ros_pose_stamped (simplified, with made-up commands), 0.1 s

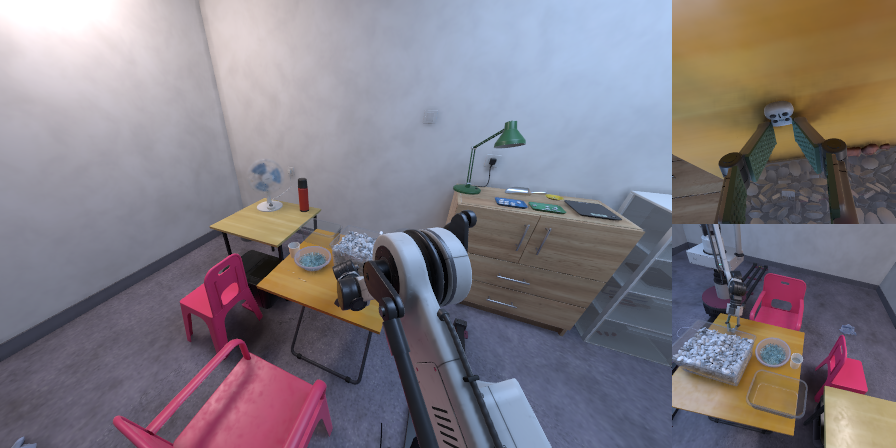R 766 454 18, 53 -2 -85, 3 100 0, 19. Base. Camera 63 237 755, 80 36 -48, 41 -91 0
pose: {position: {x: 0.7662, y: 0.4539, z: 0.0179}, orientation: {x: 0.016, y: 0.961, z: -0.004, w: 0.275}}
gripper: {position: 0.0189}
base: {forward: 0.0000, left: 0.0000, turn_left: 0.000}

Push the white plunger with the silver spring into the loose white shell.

pose: {position: {x: 0.7628, y: 0.4540, z: 0.0179}, orientation: {x: 0.016, y: 0.961, z: -0.004, w: 0.275}}
gripper: {position: 0.0127}
